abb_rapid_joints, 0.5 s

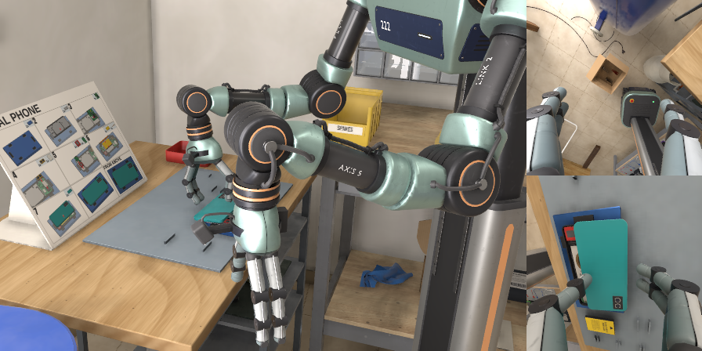R joints 8 13 87 21 -104 40, 422 -289 54, -16 13 -98, 75 -62 -21, 62, tips 0 -40 146, 12 39 147, -12 39 147. L joints 24 15 89 15 -112 90, 526 329 176, 0 0 -100, 0 -100 0, 126, tips 0 75 145, 12 -74 147, -12 -74 147. Torso joints 863. Base. Camera 748 968 629, -31 -87 -37, -94 33 3
T_ROB_R: MoveAbsJ [7.5,13.1,87.2,20.9,-104.0,40.3], vmax, fine, tool0;
T_ROB_R: g_MoveTo 62.2;
T_ROB_R: Set_thumb [0.0,-40.1,145.7];
T_ROB_R: Set_index [11.5,39.0,146.7];
T_ROB_R: Set_middle [-11.5,39.3,146.9];
T_ROB_L: MoveAbsJ [23.5,14.9,88.6,14.7,-112.2,89.6], vmax, fine, tool0;
T_ROB_L: g_MoveTo 126.1;
T_ROB_L: Set_thumb [0.0,75.2,145.4];
T_ROB_L: Set_index [11.5,-74.1,146.5];
T_ROB_L: Set_middle [-11.5,-74.1,146.5];
Set_torso [862.7];
Set_base [0.0,0.0,0.0];

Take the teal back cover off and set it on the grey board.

T_ROB_R: MoveAbsJ [5.3,12.3,90.9,18.6,-103.6,40.6], vmax, fine, tool0;
T_ROB_R: g_MoveTo 62.6;
T_ROB_R: Set_thumb [0.0,-40.2,145.7];
T_ROB_R: Set_index [11.5,39.4,146.7];
T_ROB_R: Set_middle [-11.5,39.7,146.9];
Set_base [0.0,0.1,0.0];
